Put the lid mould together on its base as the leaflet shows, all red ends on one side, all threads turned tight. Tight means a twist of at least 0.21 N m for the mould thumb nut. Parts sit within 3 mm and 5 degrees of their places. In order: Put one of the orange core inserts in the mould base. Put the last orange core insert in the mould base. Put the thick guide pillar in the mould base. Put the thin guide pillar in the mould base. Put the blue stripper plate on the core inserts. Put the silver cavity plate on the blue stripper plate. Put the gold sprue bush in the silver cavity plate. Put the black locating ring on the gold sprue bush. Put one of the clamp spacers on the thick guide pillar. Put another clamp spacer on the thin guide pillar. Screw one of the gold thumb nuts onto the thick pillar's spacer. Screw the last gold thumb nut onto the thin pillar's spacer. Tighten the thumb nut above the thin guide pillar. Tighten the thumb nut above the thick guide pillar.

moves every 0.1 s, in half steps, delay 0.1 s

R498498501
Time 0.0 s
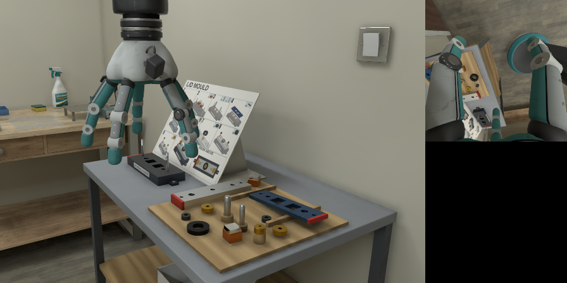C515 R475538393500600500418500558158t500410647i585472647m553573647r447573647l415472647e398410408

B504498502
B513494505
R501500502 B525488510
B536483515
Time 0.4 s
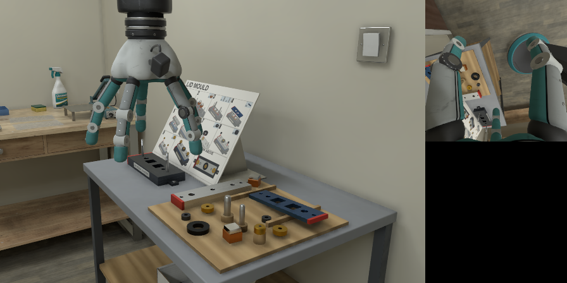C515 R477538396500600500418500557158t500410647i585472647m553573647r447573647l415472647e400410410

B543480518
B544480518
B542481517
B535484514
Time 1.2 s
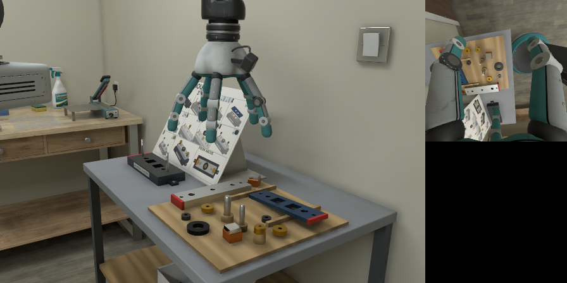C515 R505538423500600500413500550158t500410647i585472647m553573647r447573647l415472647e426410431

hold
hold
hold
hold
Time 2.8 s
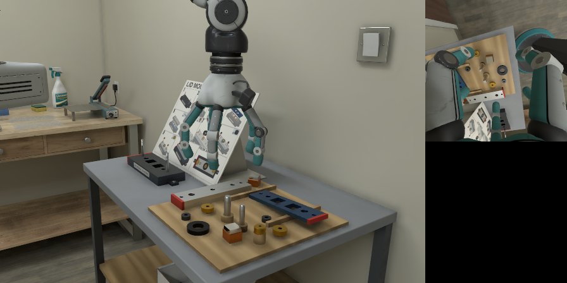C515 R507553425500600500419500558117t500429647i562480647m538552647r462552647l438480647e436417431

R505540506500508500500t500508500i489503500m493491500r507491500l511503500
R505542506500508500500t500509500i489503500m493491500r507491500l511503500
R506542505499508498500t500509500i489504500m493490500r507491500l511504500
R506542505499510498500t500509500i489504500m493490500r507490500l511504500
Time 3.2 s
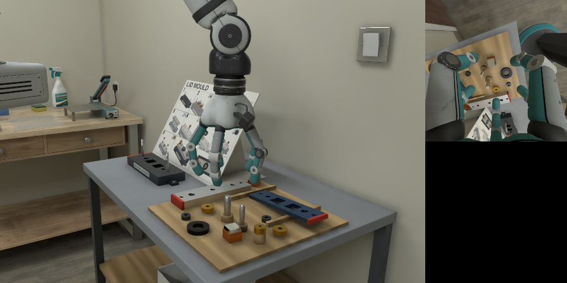C515 R509563426500600500423499564094t500439647i550484647m530542647r470542647l450484647e442422431

R506542508500510500500t500509500i489504500m493490500r507490500l511504500
R505542506502508499500t500510500i489504500m496494500r506491500l511504500
R505540506500508497500t500511500i494502500m497495500r503495500l506502500
R505542506499508498500t500511500i495501500m497496500r502496500l505502500
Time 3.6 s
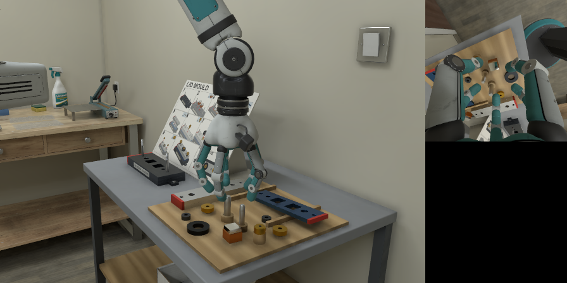C515 R510572427500600500427500569069t500451647i537488647m523532647r477531647l463488647e448428431

R505542506500506500500t500511500
R502542503500504500500t500504499i494502498m496495498r504495498l506502498
R500540503500504500500t500510496i484505494m490487494r510487494l516505494
R498532501t500503500i500501500m500501500r500501500l500499500
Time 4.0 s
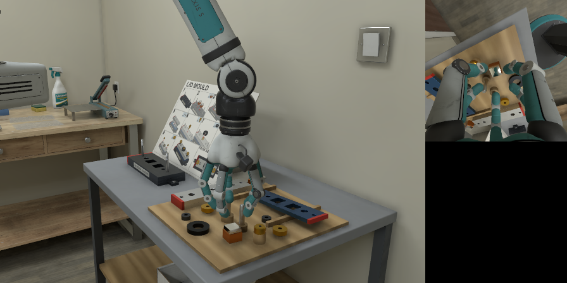C515 R512581428500600500430500572057t500462647i534489647m521528647r479528647l466489647e453435432

R498520501i504499501m503503501l496498501
R497510500m505507503r495507503
hold
hold
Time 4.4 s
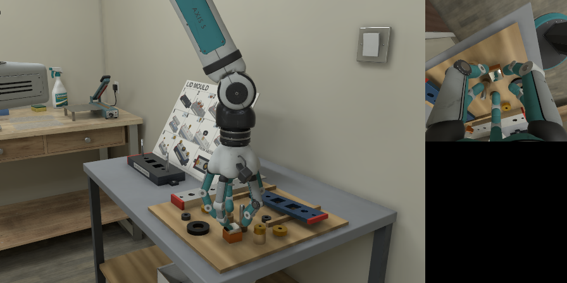C515 R512586429500600500431500572054t500464647i533490646m520528646r480528647l467489646e456439432

hold
hold
hold
R496496501
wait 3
R497506500t500504500i498501501m498497500r502497500l502501501
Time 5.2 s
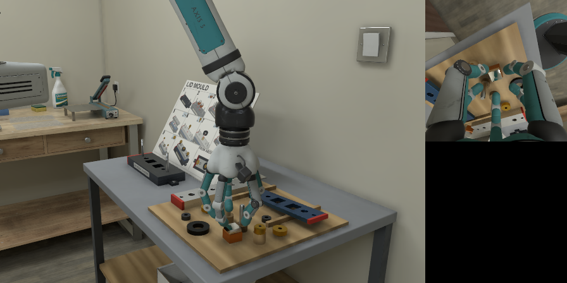C515 R511586429500600500431500572055t500464647i533489646m521529647r479528647l467489646e455438432

R496514501499498498500t500506500i496501501m497496500r503496500l504502501
R494520502t500506500i496501500m497496500r503496500l504502500
R494522502502498499500t500506500i494502500m497496500r503496500l506502500
R496520501t500506500i494502500m497496500r503496500l506502500
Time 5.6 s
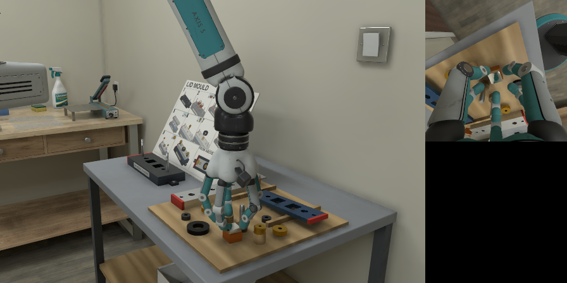C515 R511589429500600500430500572046t500470647i531490647m518526647r482525647l469490647e457440432

R497516500t500506500m497495500r503496500
R497512500t500506500i494502500m497495500r503496500l506502500
R499506498t500506500i494502500m497495500r503495500l506502500
R497502500t500500499i494502500m497495500r503495500l506502500
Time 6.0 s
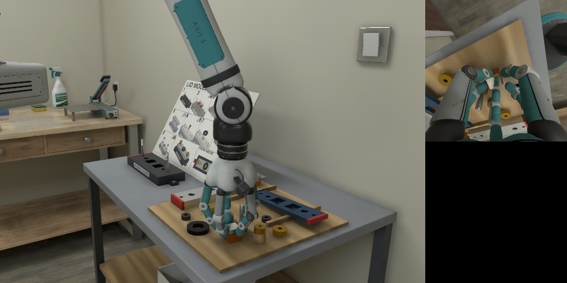C515 R511593429500600500430500571035t500476647i525492647m515521647r485521647l475492647e458443431

R498500501i494502499m496495499r503495499l506502499
Ri498500499m499499499r504495499l502500499
Ri499500499r504496500
Rt500503499i494502497m496496497r503497498l507503497
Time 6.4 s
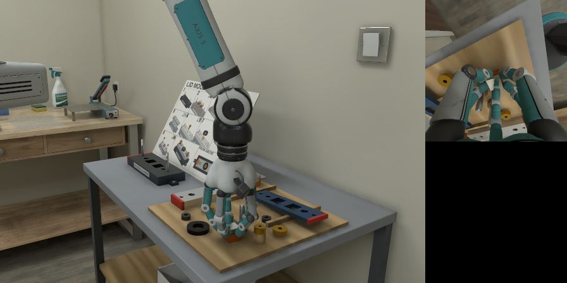C515 R511594429500600500430500571028t500476646i521494647m514517647r488516647l479492647e458443431

Rt500507498i489503495m493492496r505493495l511504495
Rt500509497i485504493m491489494r507490493l515506493
hold
Rm491491494
Rt500507496i488501494l514505493
R497496500
R497486502
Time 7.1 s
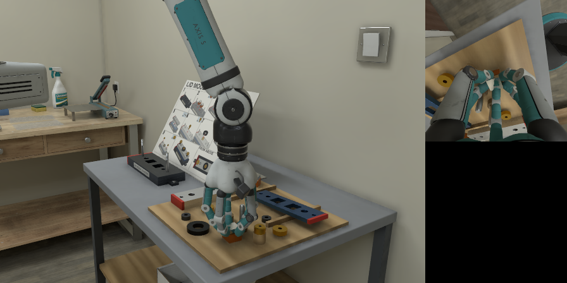C515 R511594429500600500430500571024t500479646i519496646m513515646r489515646l480493647e458444431

R495470506500502500500
R486440525500508500500
R472416547500518500500
R460406574500528500500
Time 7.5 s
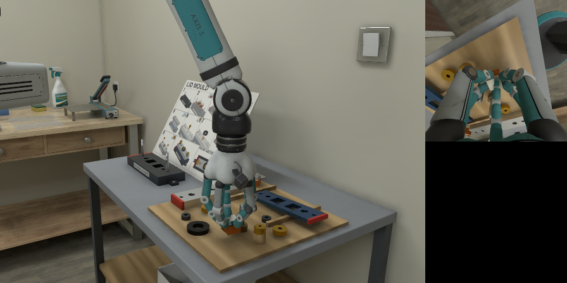C515 R510588431500600500432500573024t500479646i519496646m513515646r489515646l480493647e455438433

R448412595500534500500
R445438604500536500500i488500495m490492494r505491495
R444468607500538500500
R444488607501538502500
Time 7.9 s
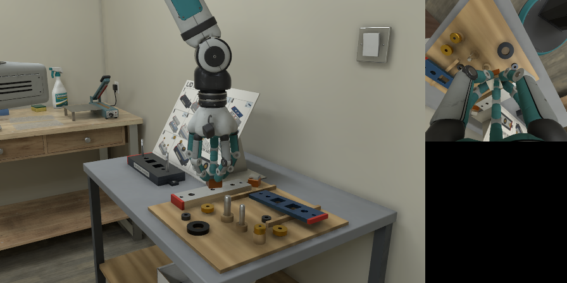C515 R500570450501600500451501587024t500479646i519496646m513515646r489515646l480493647e443423443

R444496607501538502500
R443498605501540502500
R443498605501540502500i488499495m490492494l515506492
R444498607503538500500
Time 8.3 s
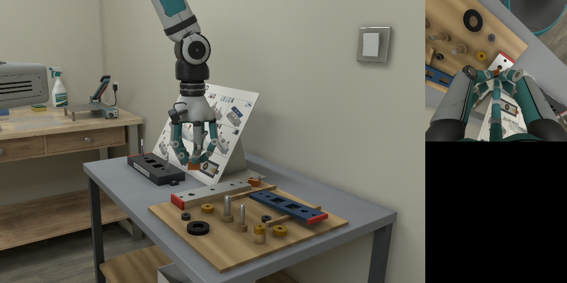C515 R488569474501600499478501598024t500479646i518496646m512515646r489515646l479493647e436420456

R444498607502538499500
R445498604500538500500
R445498604501538502500
R446498606503538500500
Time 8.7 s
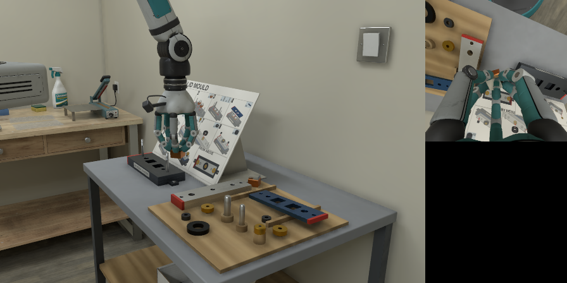C515 R476569497501600499507501600024t500479646i518495647m512515646r489515646l479493647e430420468

R446500606503538500500
R445504604503538500500
R446512606503538500500i489498495m489493494
R446534606501538502500
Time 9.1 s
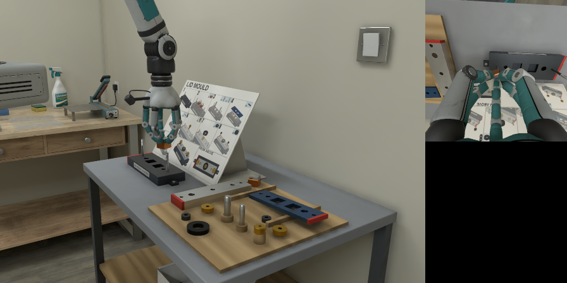C515 R464570520501600500535500594024t500479646i518495647m512515646r489515646l479493647e424422479

R450554601501538502500
R458564582502530499500
R471562558502522499500
R483544532503512500500
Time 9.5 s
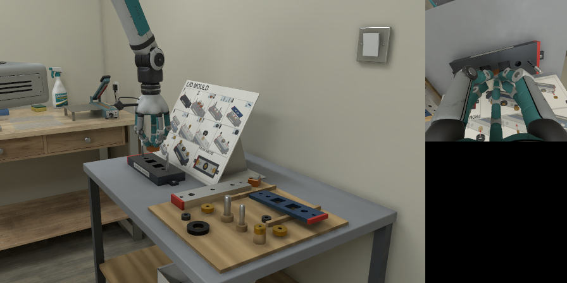C515 R453580541501600499558500581024t500479646i518495647m512515646r489515646l479493647e421433494

R494522509l516507491
R500506500
hold
hold
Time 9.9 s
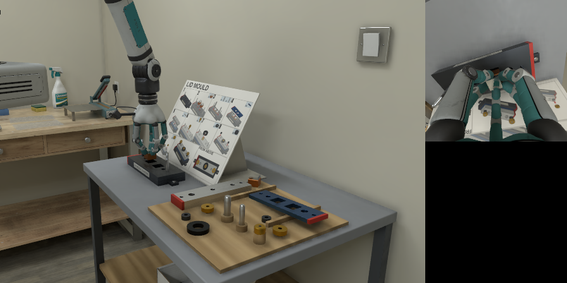C515 R451587546501600500563500578024t500479646i518495647m512515646r489515646l479493647e421438499

R500498497500502500500
hold
hold
Ri489497495m489494494r505492495
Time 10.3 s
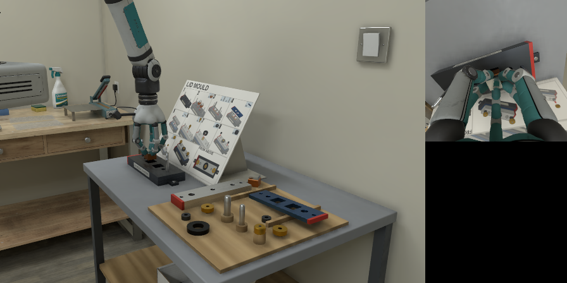C515 R451587546501600500563500577024t500479646i518495647m512515646r489515646l479493647e421438499

hold
R502498496
R504498495
hold
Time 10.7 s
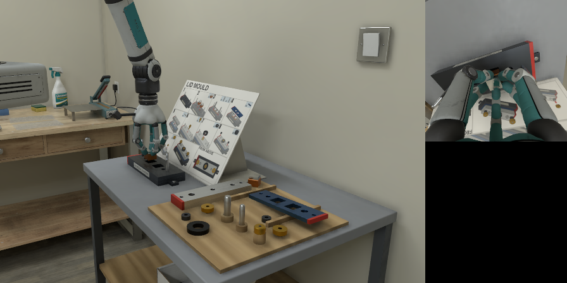C515 R451587546501600500563500578024t500479646i518495646m512515646r489515646l479493647e421439499

R500496497
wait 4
Rt499507497i490497496m489495495
hold
Rt499507497l517506490
hold
R500498497
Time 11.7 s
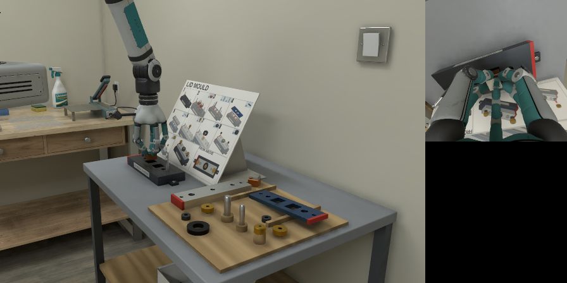C515 R451587546501600500563500578024t500479646i518495647m512516646r489515646l479493647e421438499

R500500497500500503500
R500504497501500504500
R502504499
R500504497
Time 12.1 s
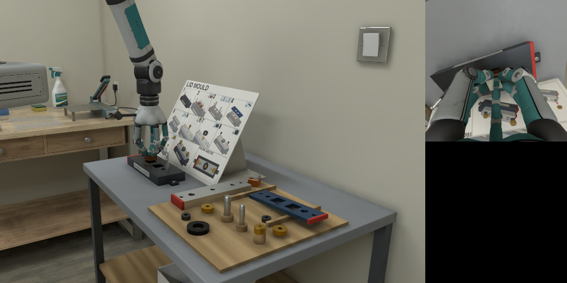C515 R451588546499600500563501578024t500479646i518495647m512516646r489515646l479493647e422439499

R499504498
R499506498
R500506497
R500508497
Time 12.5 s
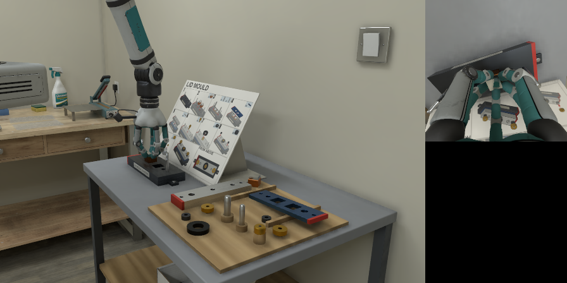C515 R451589546499600500563501578024t500479646i518495647m511516646r489515646l479493647e422440499

R500510497
R500508497
R500504497
hold
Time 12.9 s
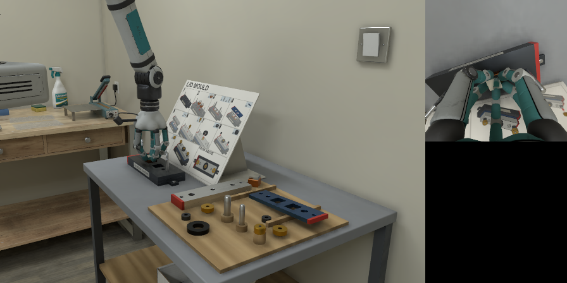C515 R451592545499600500563501578024t500479646i518495647m511516646r489515646l479493647e423442500

hold
Rt500504499i495498498m495497498r503496498l509504496
Rt500499500i499500500m500499500r500499500l501500500
Ri501500500m500501500r500501500l499500500
R499494498m500501500r499501500
R500482497t500499499i501499499l499500499
R502466496t500499500i501499500m500501500r499501500
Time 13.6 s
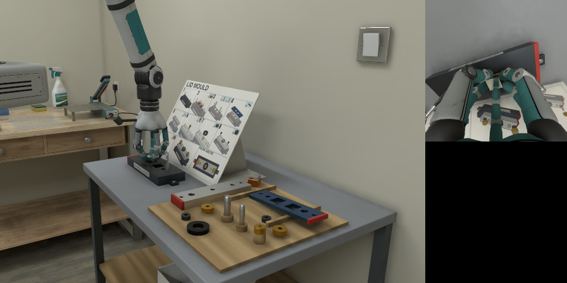C515 R451591545499600500563501578027t500477646i519495647m513516647r488516647l477492648e423442500

R512438486t500495500i505498500m503504499r497504499l496498499
R526416471501500502500t500494501i509497500m505507500r495507500l494498500
R550426446502500503500i508497500
R574454424505500504500
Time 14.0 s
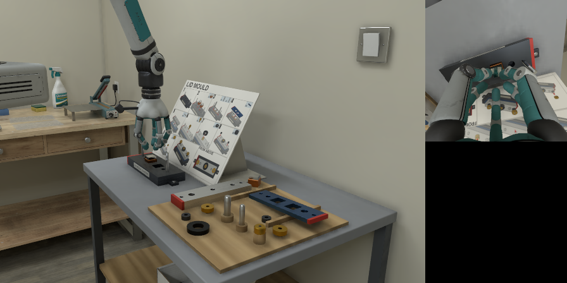C515 R454579543499600501563500578034t500473646i523493647m514519646r486519646l475491647e422433494

R587478409505498504500l499500500
R590492405505498504500
R588498404505498504500
R588500404505498504500
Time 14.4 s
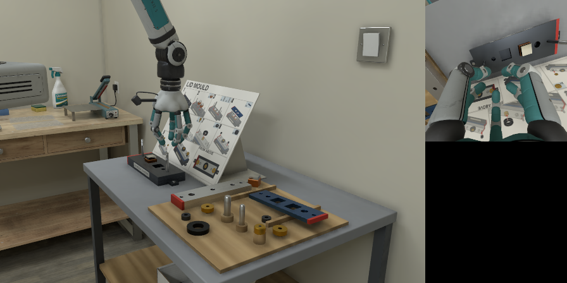C515 R471573525496600505562499578042t500471647i528491647m517523647r483523647l472491647e430428481

R588498404505500504500
R590498405505500504500
R595498409507498503500
R598500417507498503500
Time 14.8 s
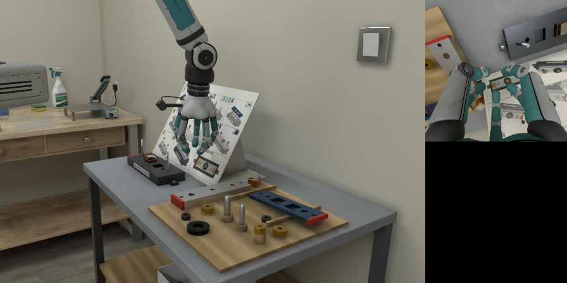C515 R491573505492599509562498578043t500471647i528491647m517524647r483523647l472491647e441430469

R606498435507500503500
R613500458505502504500
R613512499505504504500
R604526538507506503500
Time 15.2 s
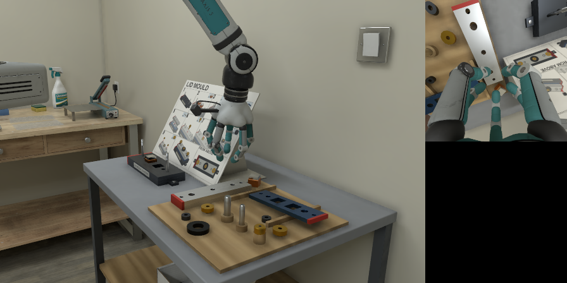C515 R511573492490598514562495579043t500471647i528491647m517524647r483523647l472491647e452440459

R580544556506506501500
R553556556503506500500
R525546538502504499500
R508526519
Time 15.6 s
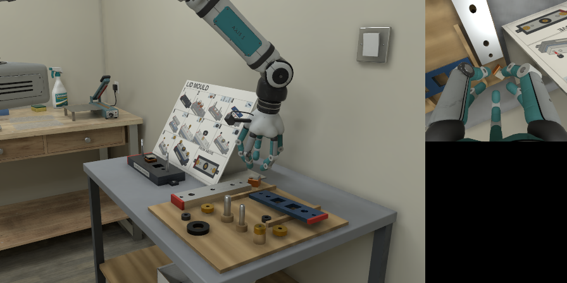C515 R533582500487597518565495576043t500471647i528491647m517524647r483523647l472491647e462462463

R499510506
R497502502
hold
hold
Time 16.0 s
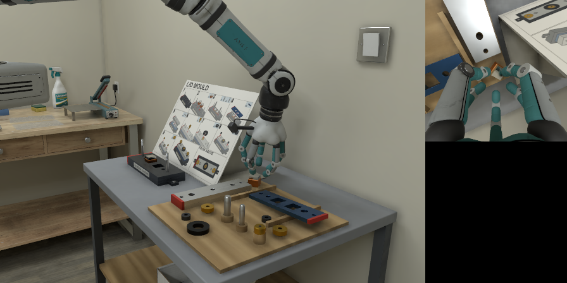C515 R534586503488597519565494575043t500471647i528491647m517524647r483523647l472491647e463466464

R497498500
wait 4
R496498501
hold
R496496501
hold
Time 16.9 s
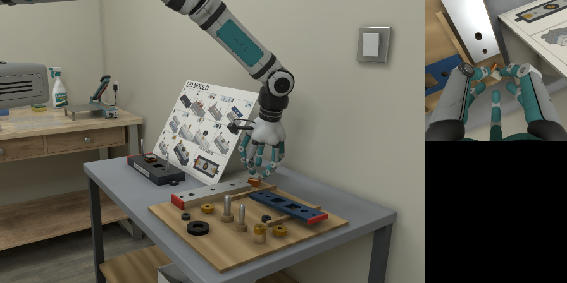C515 R534586503488597519565494575043t500471647i528491647m517524647r483523647l472491647e463466464

hold
R494506502t500501499i498500499m499499499r501499499l502501499
R492514506499500498500t500505499i494502498m496495498r504495498l507502498
R490520507496502498500t500501500i499500500m499499500r501499500l502501500
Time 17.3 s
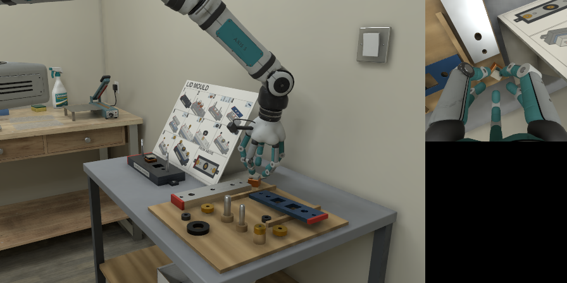C515 R534587504488597519565494575042t500471646i528491647m517523647r483523646l472491647e463466464

R491520509496502498500t500501500i498500500m499498500r501499500l502501500
R492518506496502498500t500499501i501499501m501501501r499502501l498499501
R494514505495502496500
R496510501
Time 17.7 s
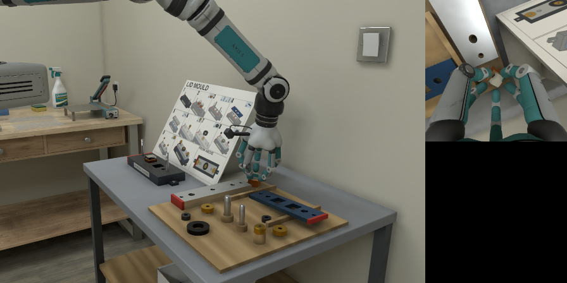C515 R532592505489598516566495575037t500473646i525492646m516521646r484521646l475492646e462469466

R496506501498500497500
hold
hold
hold
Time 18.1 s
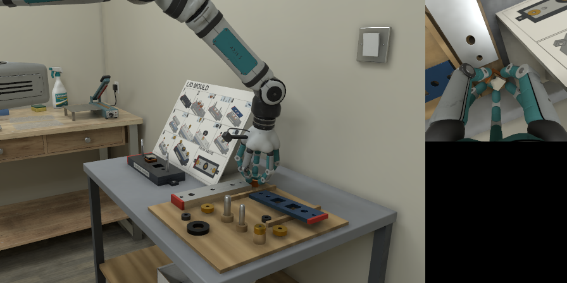C515 R532593506491599514567495574039t500473647i526491646m516522646r484522646l474491647e462469467

R499498498t500504500i497501500m498498500r502498500l503501500
R499500498t500506500i496502500m497496500r502496500l505502500
Ri496502500
Rt500506500i495502500m497496500r503496500l502501500
Rt500500499i495501500m497496500r503496500l499500500
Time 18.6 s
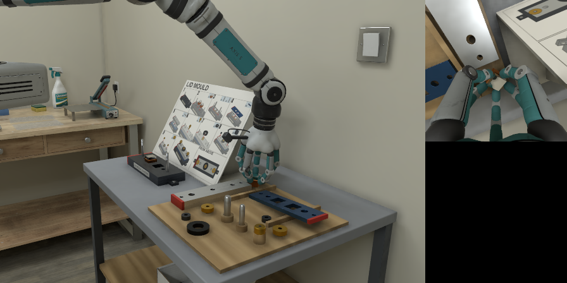C515 R532594505491599514567495574032t500477647i523492647m514520647r485520646l476492647e462469467

Ri499500500m497496500
Rt500504498i496501498m498497498r502497498l506501498
Rt500508497i492503495m495493495r505494495l510503495
Rt500511496i487505493m493490493r508491493l514504493
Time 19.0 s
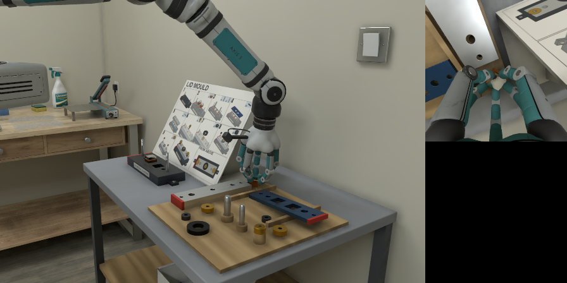C515 R532594506491599514567495574027t500478646i522493647m512517647r486517647l477493647e462469467

R497498500l512503494
Rl510501496
R497494500l509500497
R499488498
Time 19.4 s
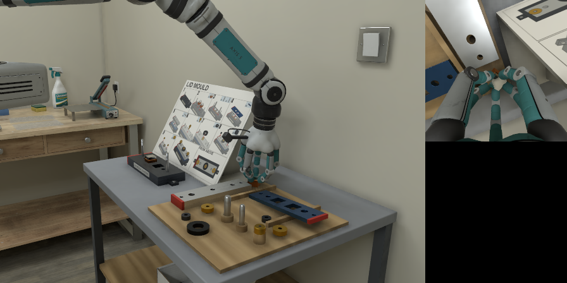C515 R532594505491599514567495574025t500480646i521494646m511517646r487517646l480496645e462469467

R503480493
R505470486500502500500
R505462479m495490494r509493495l508499496
R504460475
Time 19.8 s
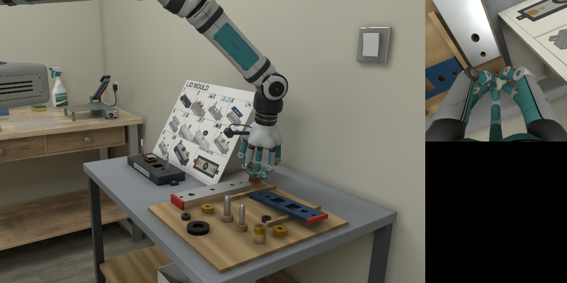C515 R533589504491599514567495574025t500480646i520494646m511517646r487516646l481496645e462467466

R499466478
R494476482
R495486489
R496492495t500510495i489505494r509494495l508498497
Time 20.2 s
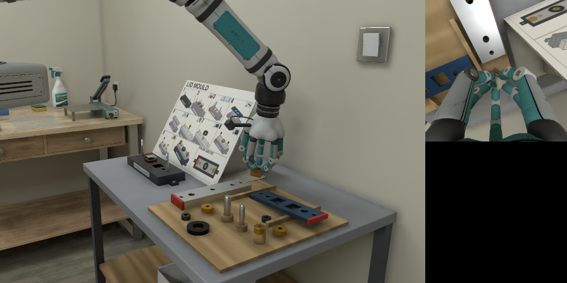C515 R533584499492599514567495574024t500480646i520494646m511516646r487516646l481496645e461461464

hold
hold
hold
R493484493500502500500
R482468486500506500500
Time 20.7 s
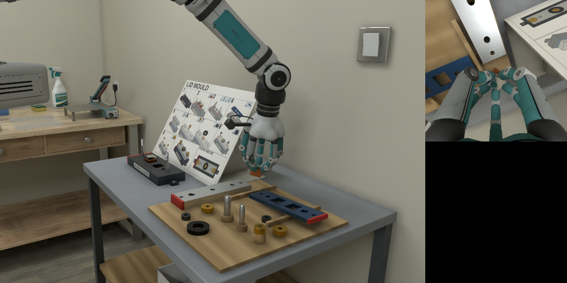C515 R533584499491599514567495574024t500480646i520494646m511516646r487516646l481496645e461461463

R457442474499516498500
R430422469497526500500
R407424488497530500500
R390442515494530499500t500511494i489505494r510495495l507497497
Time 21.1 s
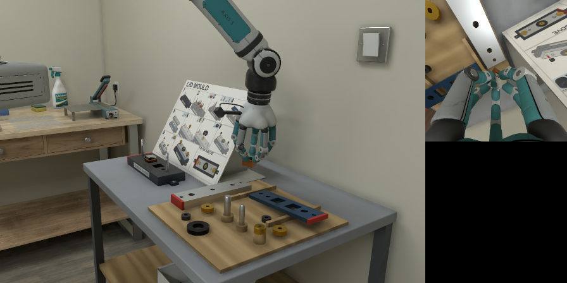C515 R525573494494599514575496566024t500480646i520494646m511516646r487516646l481496645e455445461

R387468542494526499500
R393486557496520501500
R398496564496516501500
R402496569497514500500
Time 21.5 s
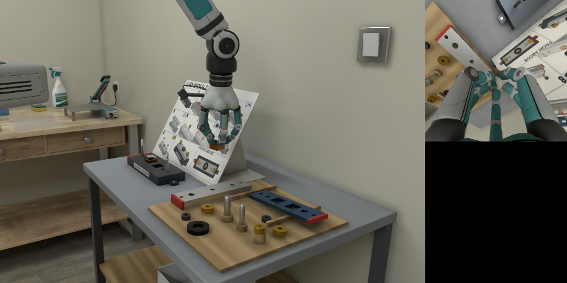C515 R502565502497599512587497550024t500481646i520494646m511517646r487517646l481496645e441428464

R401498572498514501500
R400500570497514502500
R402510569496514501500
R403526568497516500500
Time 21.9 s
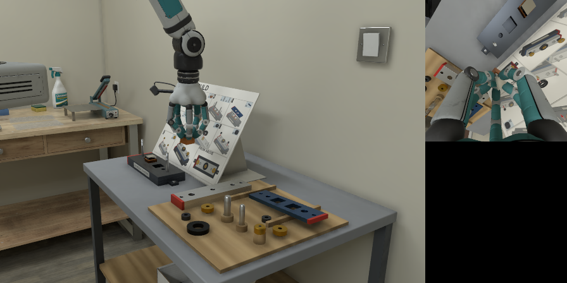C515 R481566517498600509592498540024t500481646i520494646m511517646r488517646l481496645e431424473

R413550561498514501500
R425568550498512501500m495489495r510496496l506496498
R450572534500508500500
R475564516500504500500
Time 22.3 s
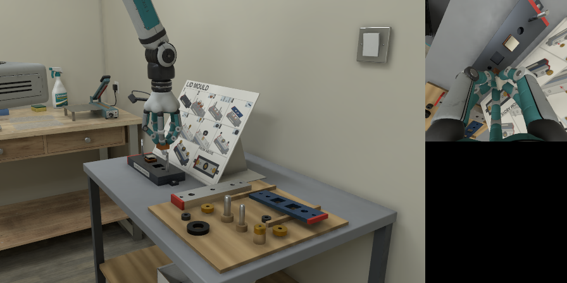C515 R462576531500600506595498530024t500481646i520494646m511517646r488517646l481496645e425428485

R492544503
R499522498i489506494m495489494r509495495
hold
hold
